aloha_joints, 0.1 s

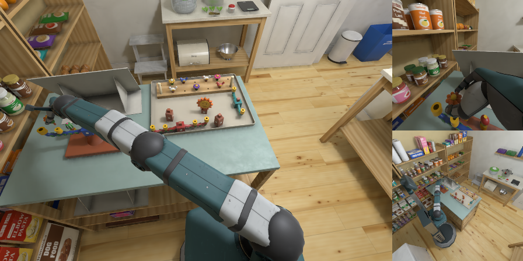R joints -59 74 27 23 59, 490 771 195, -19 68 -71, 96 26 0, 22, tips 16 21 125, 15 71 125, 7 45 64. Torso joints 687. Base. Head 0 54. Camera 13 174 768, 58 0 -81, 0 -100 0
[-1.021, 1.294, 0.477, 0.399, 1.030, 0.23, 0.016, 0.021, 0.125, 0.015, 0.071, 0.125, 0.007, 0.045, 0.064, 0.687, 0.000, 0.000, 0.000, -0.002, 0.951]

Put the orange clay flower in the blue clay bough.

[-1.030, 1.218, 0.635, 0.320, 1.029, 0.07, 0.017, 0.029, 0.123, 0.016, 0.064, 0.124, 0.007, 0.045, 0.063, 0.687, 0.000, 0.000, 0.000, -0.002, 0.951]
